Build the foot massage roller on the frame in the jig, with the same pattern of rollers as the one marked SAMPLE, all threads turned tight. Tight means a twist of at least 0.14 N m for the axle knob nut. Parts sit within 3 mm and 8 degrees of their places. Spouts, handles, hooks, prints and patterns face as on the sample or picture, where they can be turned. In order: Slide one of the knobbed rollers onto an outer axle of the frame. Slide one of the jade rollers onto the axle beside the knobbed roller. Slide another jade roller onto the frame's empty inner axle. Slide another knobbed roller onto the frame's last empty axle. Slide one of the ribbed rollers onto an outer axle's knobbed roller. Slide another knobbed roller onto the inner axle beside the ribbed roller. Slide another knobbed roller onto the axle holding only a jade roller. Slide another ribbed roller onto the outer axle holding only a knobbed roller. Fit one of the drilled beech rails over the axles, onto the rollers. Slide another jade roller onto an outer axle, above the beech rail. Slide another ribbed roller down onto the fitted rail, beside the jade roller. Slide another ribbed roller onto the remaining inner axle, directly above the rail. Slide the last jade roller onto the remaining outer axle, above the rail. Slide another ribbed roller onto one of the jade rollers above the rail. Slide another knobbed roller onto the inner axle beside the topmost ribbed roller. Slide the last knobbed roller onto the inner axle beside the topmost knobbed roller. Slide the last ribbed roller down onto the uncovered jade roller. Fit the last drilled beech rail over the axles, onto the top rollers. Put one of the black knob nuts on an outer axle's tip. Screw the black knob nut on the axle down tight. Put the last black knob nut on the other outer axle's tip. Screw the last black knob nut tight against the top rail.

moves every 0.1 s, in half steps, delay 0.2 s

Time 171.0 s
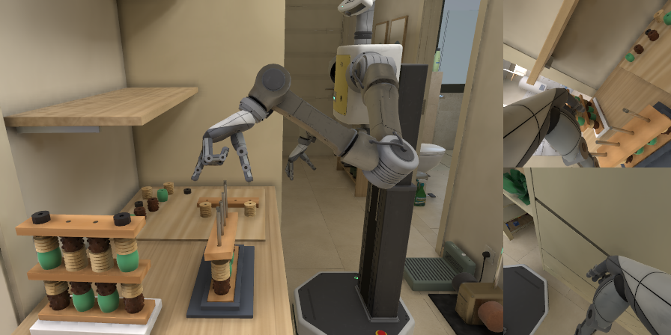C518 R568639652538593500407538500103t509490633i525612635m507613635r489613631e656593670 L487563430497593464600504500072t509510633i517389635m507453581r490457572e588561449

L510512465522468515500t502490500i500509500
L513518447530456521500t502490500i500510500
L515522439535448525500t502491500i500509500
L519524436537444526500t502491500i500509500
L519526439537442526500t502490500i500510500
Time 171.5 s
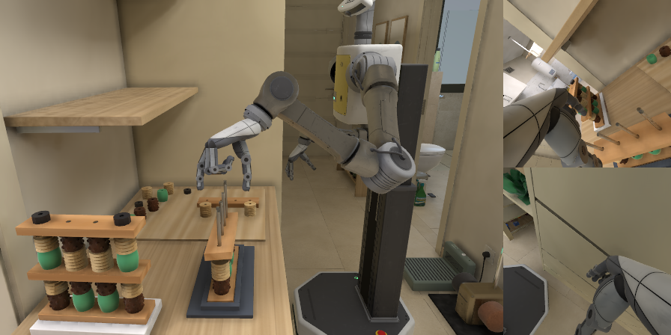C518 R568639652538593500407538500103t509490633i525612635m507613635r489613631e656593670 L490568419490599486592515536050t511494634i516404636m507453580r490457571e588569453

L520526443537442526500t502490500i500510500
L522530448537442526500t502490500i500510500
L525534456537442526500t502491500i500510500
L528540467537442526500t501492500i500505500
L532546484537442526500t499502500i500503499
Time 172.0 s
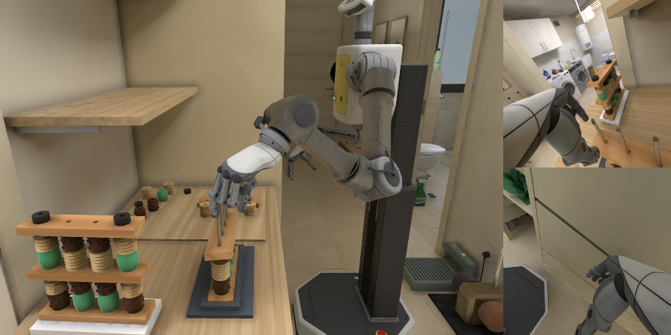C518 R568639652538593500407538500103t509490633i525612635m507613635r489613631e656593670 L493575407471595508563513577028t514480634i516419636m507453580r490457571e585579463

L525552503533446524500t500494499i501512498m500500498r500499499
L499550517527458519500t500501500i500502500m500501500r499500500
L469542523518472513500m500500501
L455528521508486506500t500500501m500500501r500500501
L462516516t500498500
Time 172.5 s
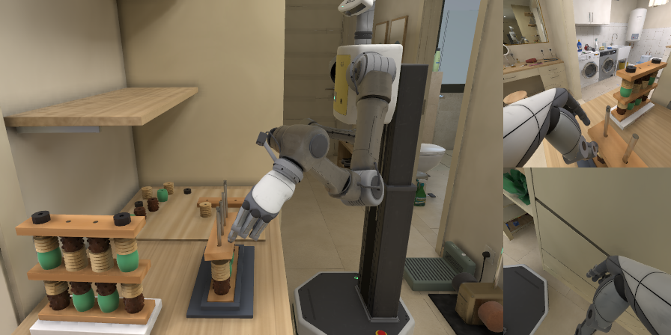C518 R568639652538593500407538500103t509490633i525612635m507613635r489613631e656593670 L494587408448584516526497596022t514478634i517425635m507453580r489457571e579590478

L481504509
hold
hold
hold
hold
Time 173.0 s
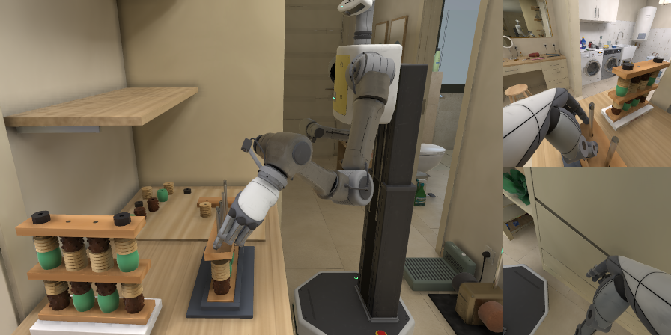C518 R568639652538593500407538500103t509490633i525612635m507613635r489613631e656593670 L489589409448584516524496597021t514476634i517423636m507453580r489456571e576590480

hold
hold
L501498503
L503502503
L503508503
L504510502
